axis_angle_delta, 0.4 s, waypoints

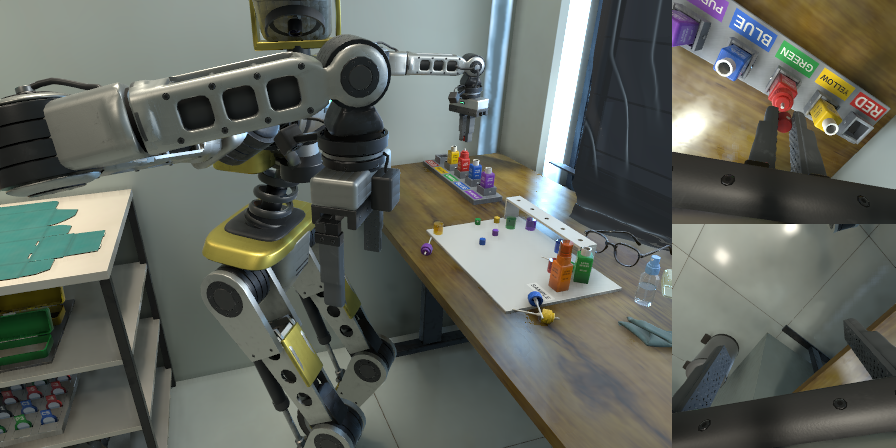R 282 -370 287, 0 0 -100, 0 100 0, 110. L 245 671 141, 0 0 -100, -82 57 0, 13. Base. Camera 451 -810 569, -36 82 -44, 92 38 -3

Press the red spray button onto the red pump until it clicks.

right position: 0.0 0.0 0.0
left position: 0.1 -0.1 -0.4; rotation: 0.28 0.02 0.96 0.5; gripper: 0.0
base: 0.0 0.0 0.0
